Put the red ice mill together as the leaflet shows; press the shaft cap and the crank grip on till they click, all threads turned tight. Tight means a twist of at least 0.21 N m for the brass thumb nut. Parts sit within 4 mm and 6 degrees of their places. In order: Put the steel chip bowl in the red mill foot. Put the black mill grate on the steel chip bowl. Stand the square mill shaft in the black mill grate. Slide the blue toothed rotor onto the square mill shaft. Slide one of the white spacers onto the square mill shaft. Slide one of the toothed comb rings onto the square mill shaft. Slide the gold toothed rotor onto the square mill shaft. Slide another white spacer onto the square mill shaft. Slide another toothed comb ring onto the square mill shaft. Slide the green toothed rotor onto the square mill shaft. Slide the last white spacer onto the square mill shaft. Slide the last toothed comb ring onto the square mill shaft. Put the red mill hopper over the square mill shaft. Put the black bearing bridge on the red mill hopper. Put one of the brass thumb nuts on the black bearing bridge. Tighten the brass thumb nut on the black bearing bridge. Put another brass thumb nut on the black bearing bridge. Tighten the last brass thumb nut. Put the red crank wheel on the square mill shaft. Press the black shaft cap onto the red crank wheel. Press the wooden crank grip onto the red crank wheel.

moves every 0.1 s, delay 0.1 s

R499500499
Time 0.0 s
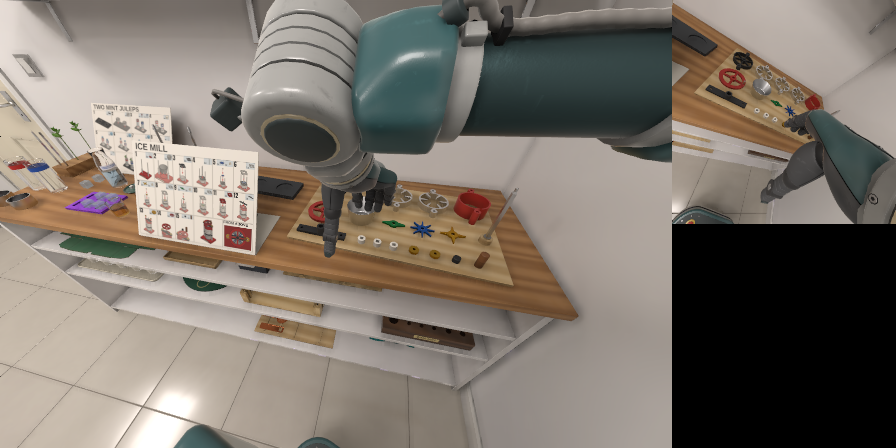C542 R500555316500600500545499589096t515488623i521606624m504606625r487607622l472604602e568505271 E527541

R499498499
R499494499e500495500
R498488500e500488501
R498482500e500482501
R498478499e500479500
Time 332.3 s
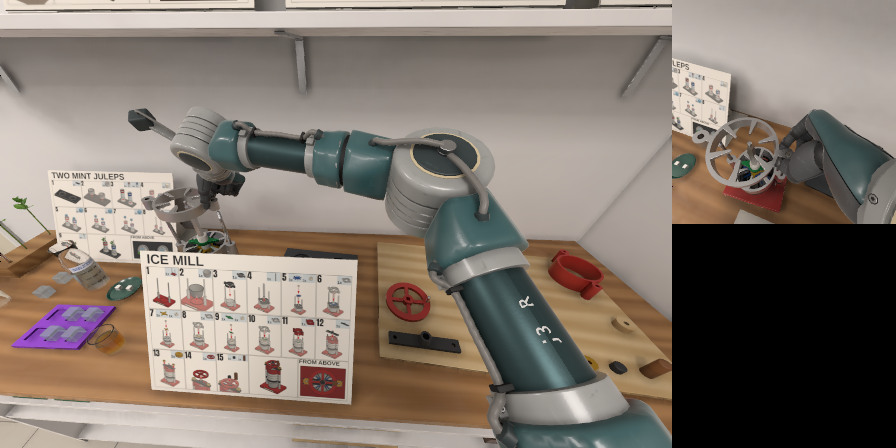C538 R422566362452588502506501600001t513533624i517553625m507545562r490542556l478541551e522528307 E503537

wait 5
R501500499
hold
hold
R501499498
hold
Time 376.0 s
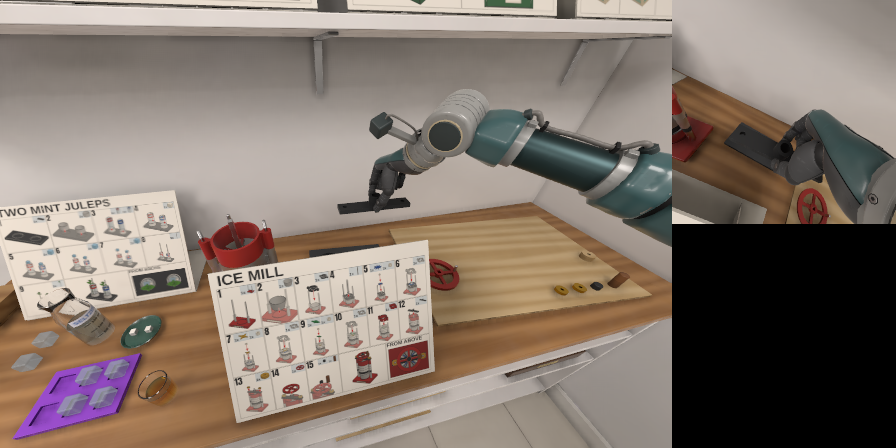C538 R514564358477597496480500598012t516529624i516565625m507545562r490543555l478542551e595533286 E503537

R446481486e469480517
R446482484500499500500e468482516
R446485483500498500500e465482515
R444488484
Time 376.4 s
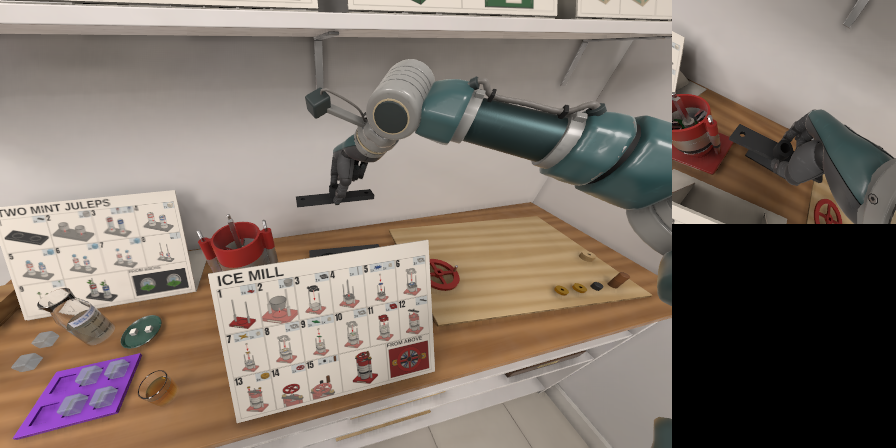C538 R493556353477597495478500598012t516529624i516565625m507545562r490543555l478542551e582524293 E503537

R443491486500498500500
R442494491
R442498494501499500500e452491514
R441503497501499500500e450493512
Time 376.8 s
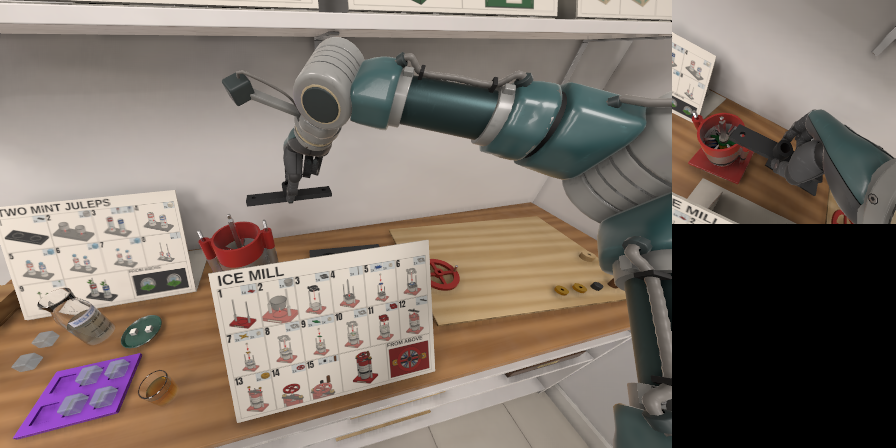C538 R470552348477597495476500597012t516529624i516565625m507545562r490543555l478542551e565518299 E503537

R442505499500498500500e449497511
R445509501e450503510
R451513501e456507508
R468517500501499501500e472508506
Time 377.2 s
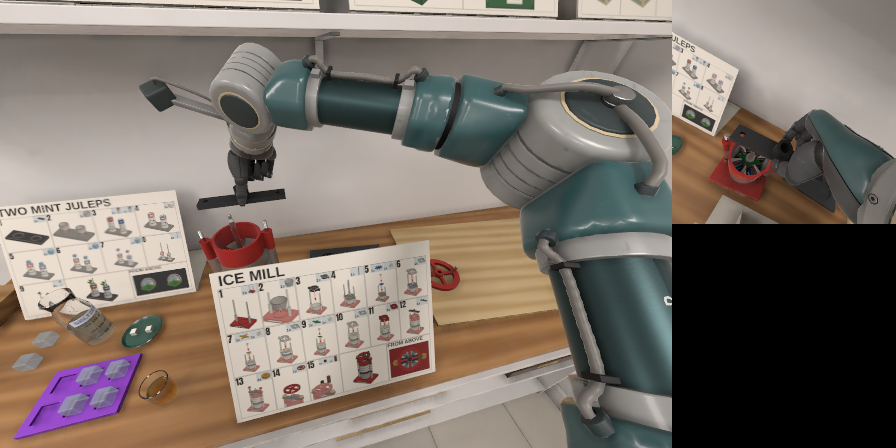C538 R447554348478597494474500597012t516529624i516565625m507545562r490543555l478542551e544516303 E503537

R486518500
R498513499
hold
hold
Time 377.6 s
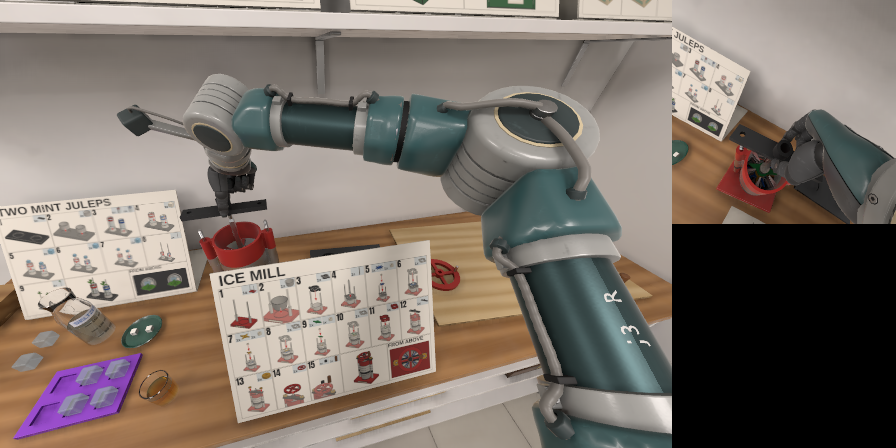C538 R439561348478597494473499596012t516529624i516565625m507545562r490543555l478542551e537519305 E503537

hold
hold
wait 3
R500501500500501499500
R501503501501501499500
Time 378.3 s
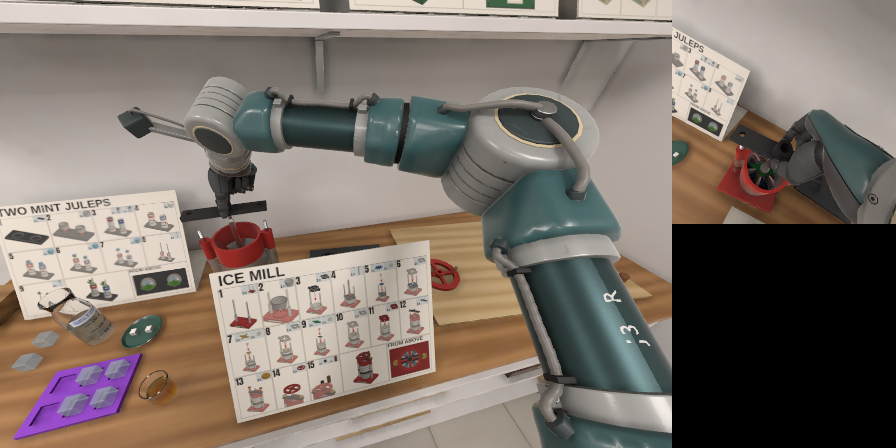C538 R439561348477597495473499596012t516529624i516565625m507545562r490543555l478542551e537519305 E503537

R501504501
R501504500
R500504499
R499505498
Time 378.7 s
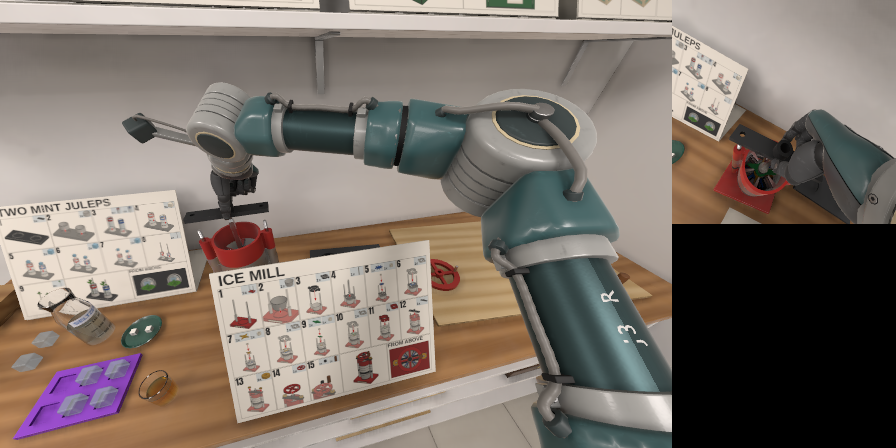C538 R439563349478597496474498596012t516529624i516565625m507545562r490543555l478542551e537519305 E503537

R499506498
R499507499
R500507499
R500507499
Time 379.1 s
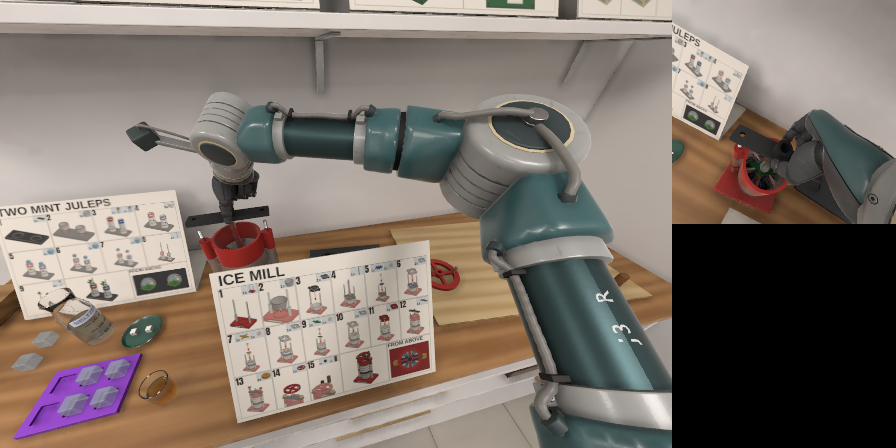C538 R439565349478597496474498596012t516529624i516565625m507545562r490543555l478542551e537520306 E503537

R500506499
R499505499
R499503499
hold
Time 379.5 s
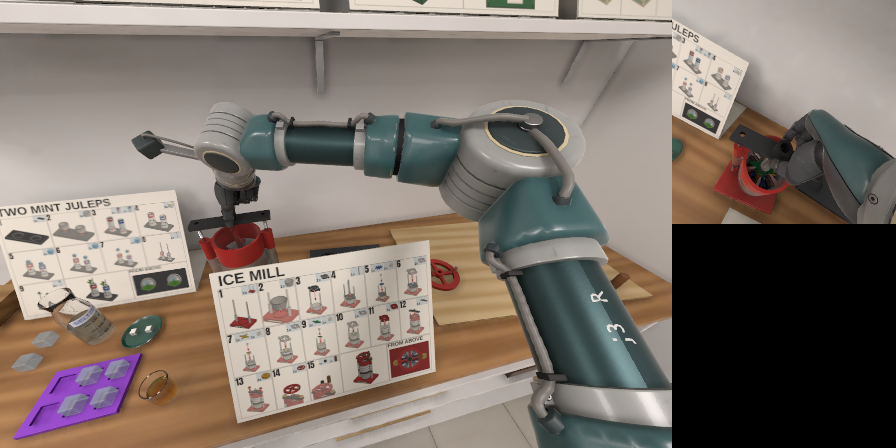C538 R439568349478597496474498596012t516529624i516565625m507545562r490543555l478542551e537522306 E503537

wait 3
R500501498
R500503498
R500504498
R500503499
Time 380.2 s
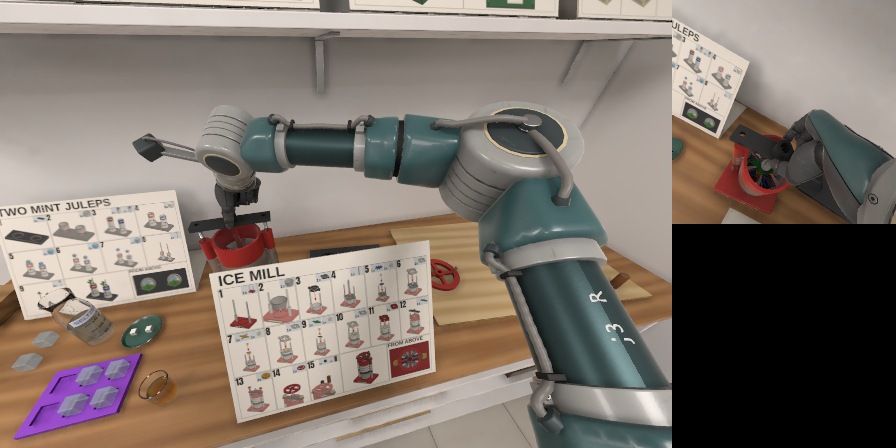C538 R439569349478597496474498596012t516529624i516565625m507545562r490543555l478542551e537522307 E503537

R499504499
R499504499
R499505499
R500505499
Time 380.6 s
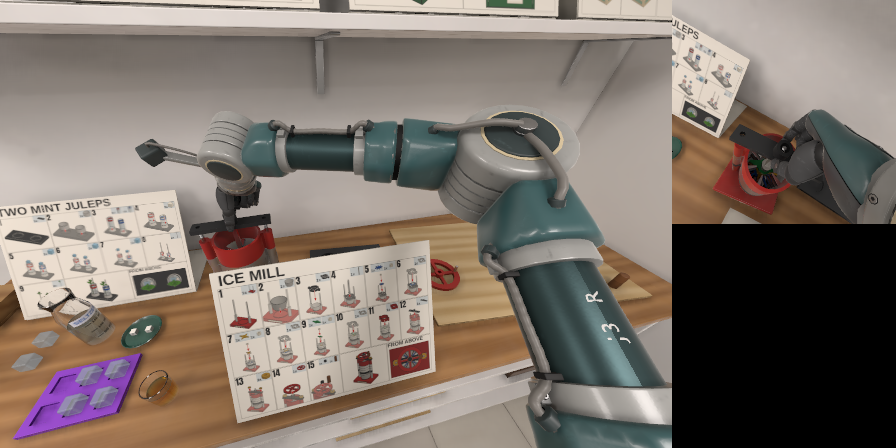C538 R439571349478597496474498596012t516529624i516565625m507545562r490543555l478542551e537523307 E503537

hold
R500501499
hold
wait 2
R500506499500499500500
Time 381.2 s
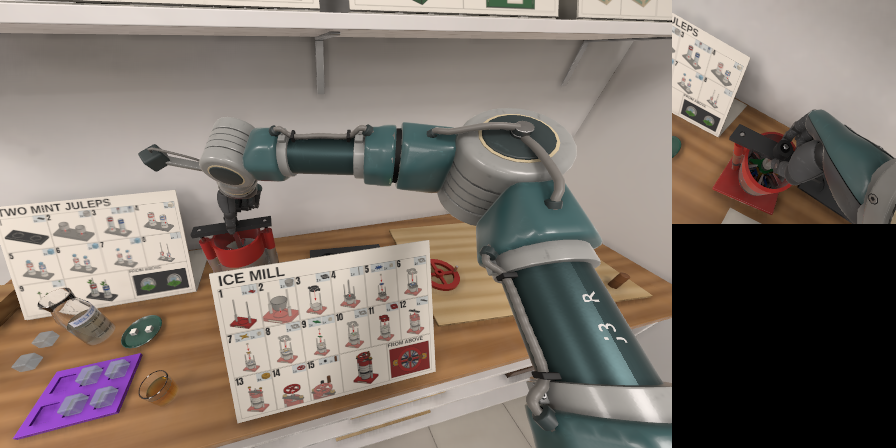C538 R439572349478597496474498596012t516529624i516565625m507545562r490543555l478542551e537524307 E503537

R499512499
R499513499e500503501
R499509498e500501500
R500504498
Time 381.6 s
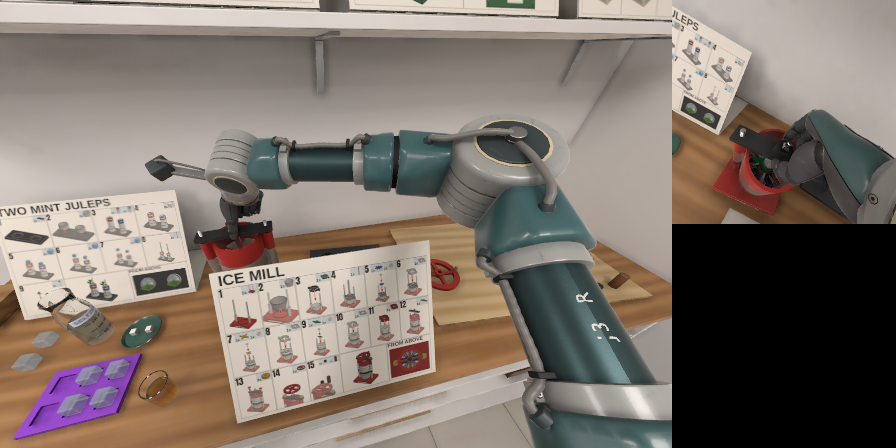C538 R439576349478597495473499596012t516528624i516565625m507545562r490543555l478542551e537525308 E503537

hold
hold
hold
Rt502518495i502483494
Rt499500500i500499500
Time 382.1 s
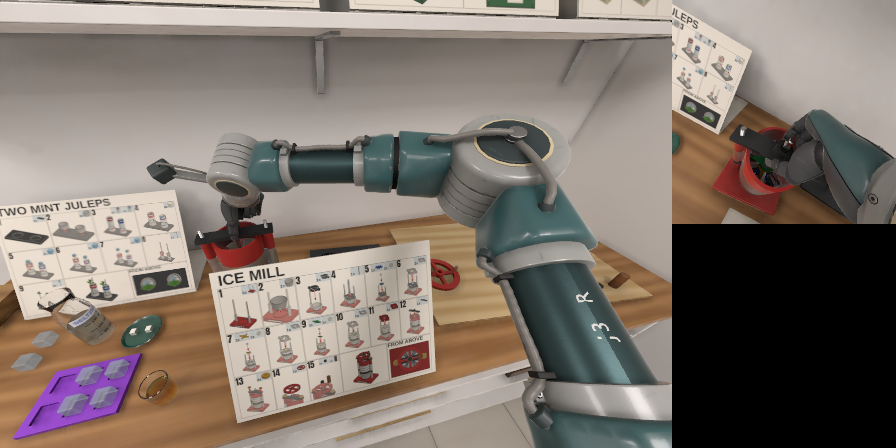C538 R439577349478597495473499596012t516529624i516565625m507545562r490543555l478542551e538525308 E503537

Rt500499500i500501500
Rt500499500i500501500
Rt500499500i500502500
Rt500498500i500502500
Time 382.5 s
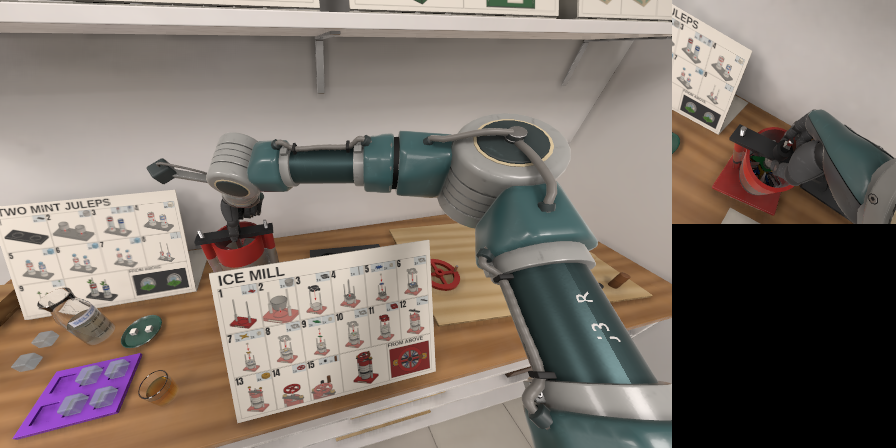C538 R439577349478597495473499596016t516526625i516568625m507545562r490543555l478542551e538525308 E503537

Rt500493500i500506500m500499504r500498504l501498502
Rt500495500i500505500m500499506r500499503l500499502
Rt499497500r500498507l500499504
Rm500500506r500499504l500499503
R499495499m500500506l501498505
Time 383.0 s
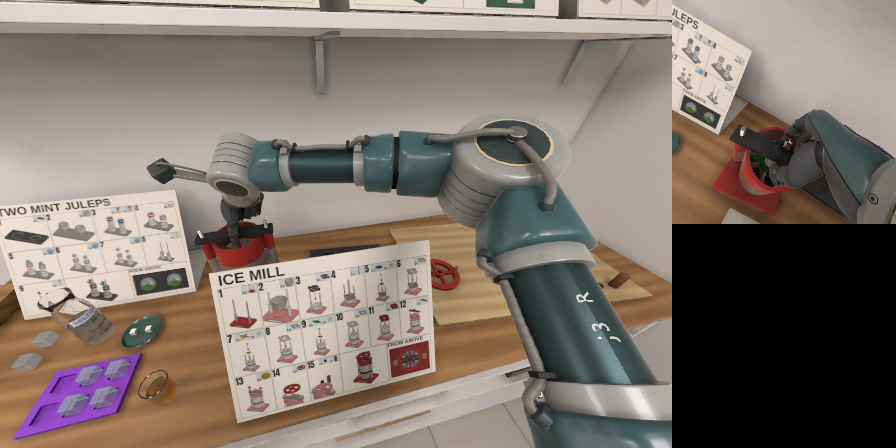C538 R439577349478597495473498596023t516521625i516573625m507544567r490541559l478541553e538525308 E503537

R500485499m500499505r500500502
R510477499500502500500r500500502l501499503
R527477499500506500500i499500500r500500502
R543483500501510499500r500500502e533486491
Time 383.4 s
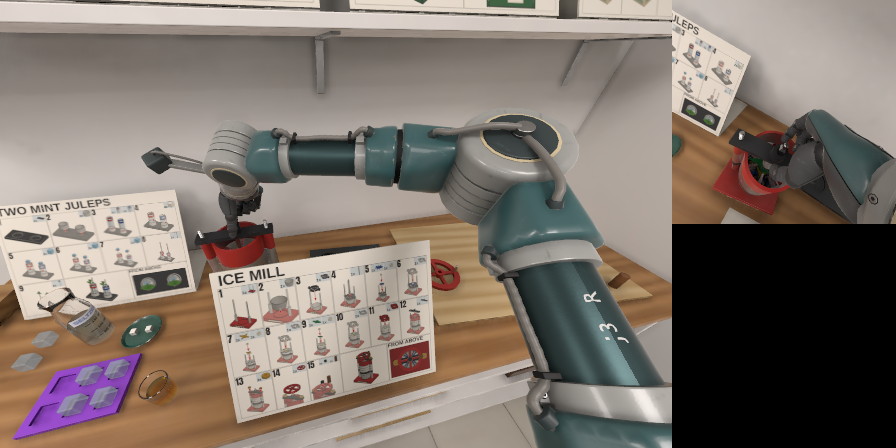C538 R441572349478597496474499596023t515520625i516573625m507543574r490540563l478539558e539523307 E503537

R553493500501512498500r500500502l500500501e538488489
R556500500500513498500e541493489
R556503500499513499500e541497488
R556503500500513498500e540498486
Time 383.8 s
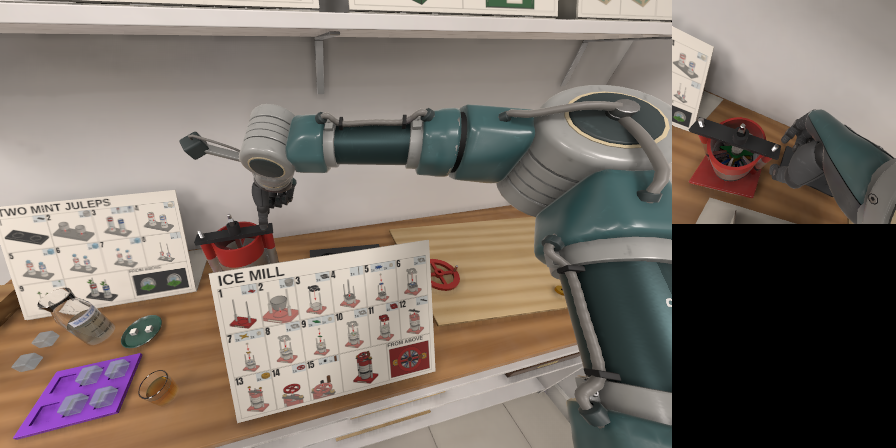C538 R460568349479598500489498599023t515520625i515573625m507543574r490540566l479539560e554518303 E503537

R556503499500512498500e539499484
R555503498500512498500e538500483
R555502497500512498500e537501482
R554502497499512498500e535503481
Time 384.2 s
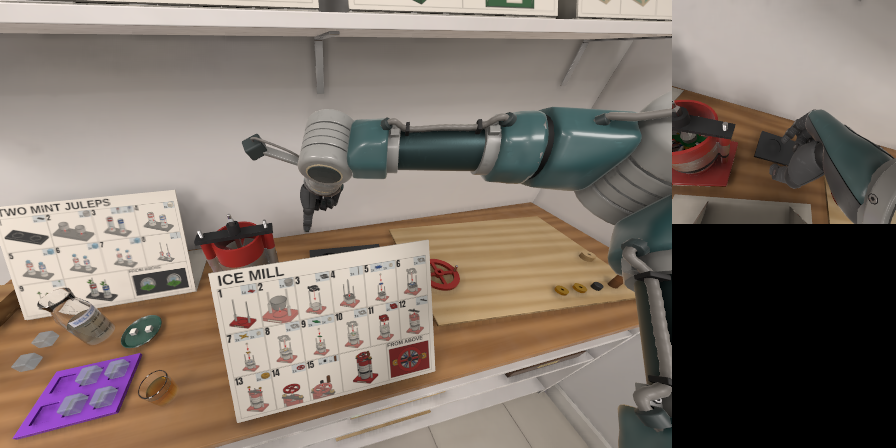C538 R484569350480598503507498600023t515520625i515573625m507543574r490540566l478539560e570518296 E503537

R553502497499512498500e534505480
R547502497500511498500e529505481
R536501497500508498500e522504485
R522501498500505499500
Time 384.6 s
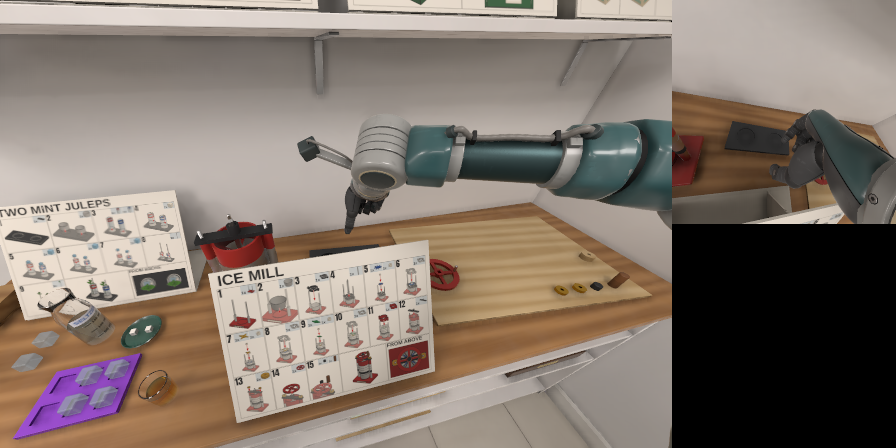C538 R506571349483598506524498597023t515520625i515573625m507543574r490540566l478539560e584519288 E503537

hold
R501500499
hold
hold
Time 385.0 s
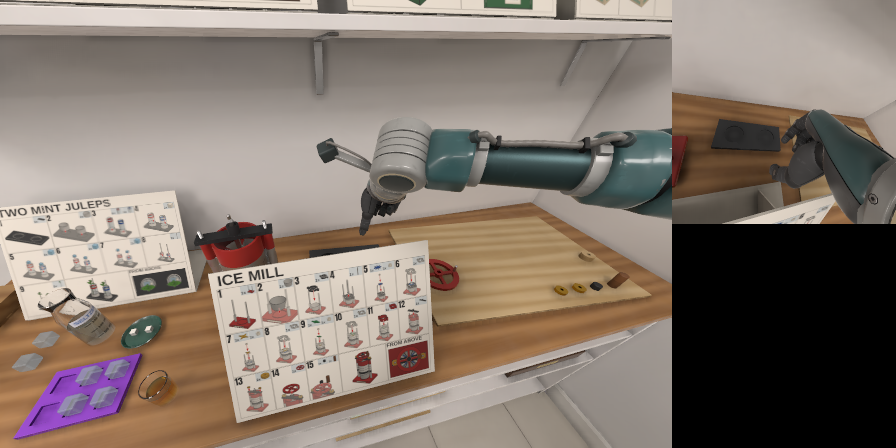C538 R512571349483598507528498596023t515520625i515573625m507543574r490540566l478539560e587520286 E503537

B500500505
B500500518
B500501537
B499501553
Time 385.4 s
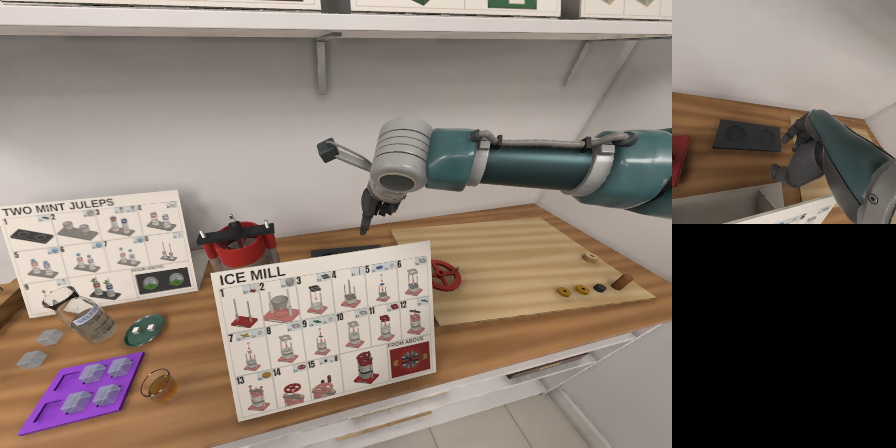C538 R512571349483598507528498596023t515520625i515573625m507543574r490540566l478539560e587520286 E503537

B499501563
B499501564
B500501557
B500501542
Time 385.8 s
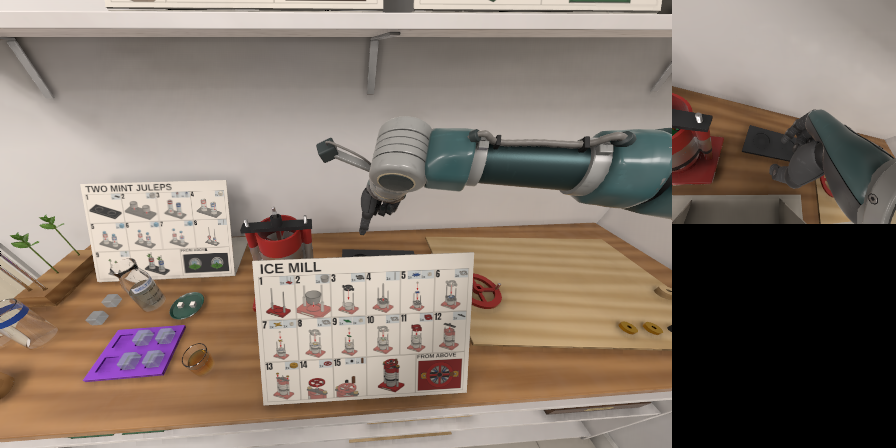C538 R511571349484598507528498596023t515520625i515573625m507543574r490540566l478539560e588520286 E503537

B500500523
hold
hold
hold
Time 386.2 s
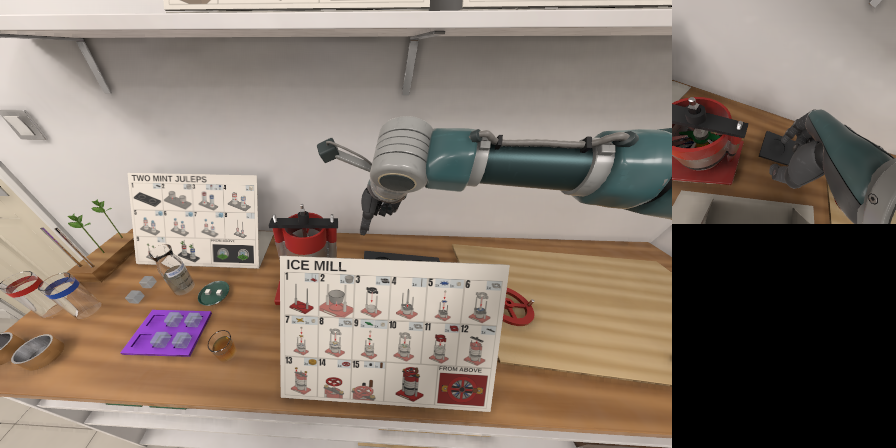C538 R512571348484598507528498596023t515520625i515573625m507543574r490540566l478539560e588520286 E503537

hold
hold
hold
hold
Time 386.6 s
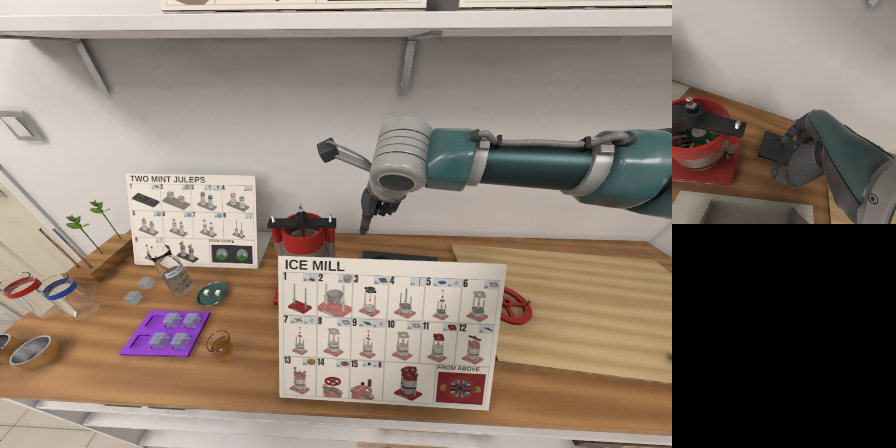C538 R512571349484598507528498596023t515520625i515573625m507543574r490540566l478539560e588520286 E503537

E497500
E480500
E455500
E435500
E434500
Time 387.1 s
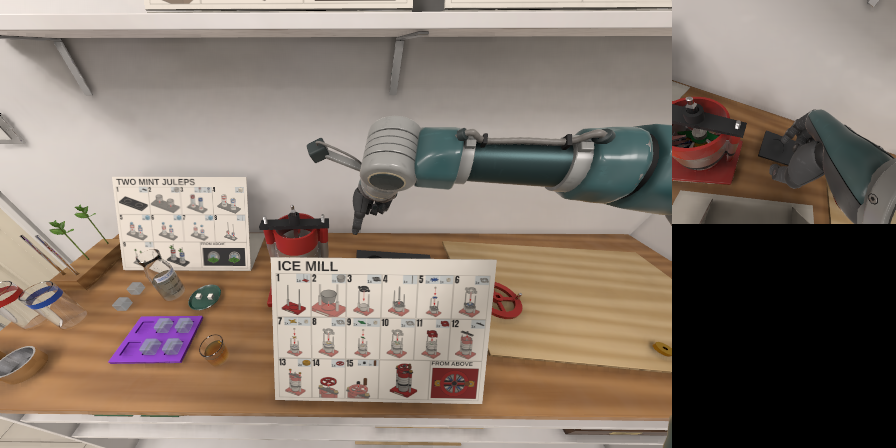C538 R504571349483598506522498598023t515520625i515573625m507543574r490540566l478539560e584520292 E499537

E453500
hold
hold
hold
